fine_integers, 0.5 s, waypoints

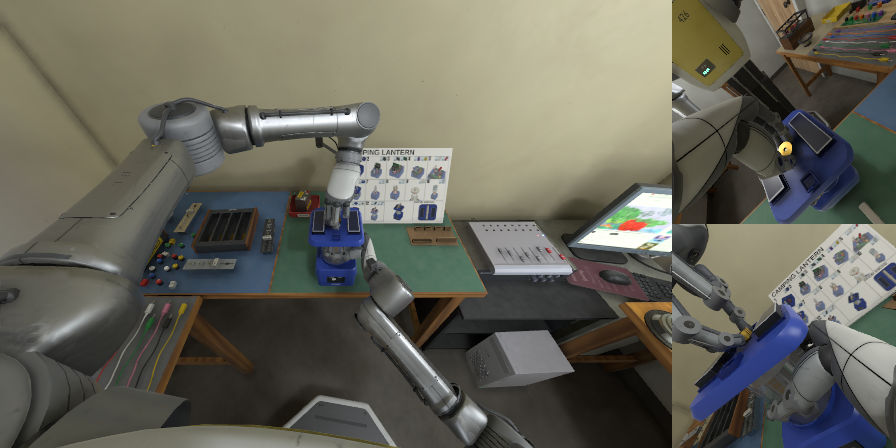R 564 71 164, 31 92 -23, 95 -32 0, 88, tips 10 -1 134, 25 102 136, 6 103 135, -11 104 131. L 565 71 256, 0 0 -100, 99 -10 0, 19, tips 16 -33 134, 26 -67 135, 7 -70 135, -11 -46 60. Base. Head 8 46. Camera 136 11 685, 69 10 -72, 14 -99 0
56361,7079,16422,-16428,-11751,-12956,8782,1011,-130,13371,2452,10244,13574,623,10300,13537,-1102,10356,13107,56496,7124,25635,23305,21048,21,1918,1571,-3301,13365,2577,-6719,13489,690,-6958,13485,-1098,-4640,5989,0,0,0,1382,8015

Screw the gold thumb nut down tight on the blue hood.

56380,7127,16371,-16447,-11754,-12932,7320,1008,2259,13484,2386,9059,13752,547,9590,13534,-1091,9878,13204,56478,7101,25790,23350,21018,55,2514,1549,-2978,13385,2494,-7066,13522,691,-7244,13504,-1094,-4558,6047,-7,-9,-5,1381,8018
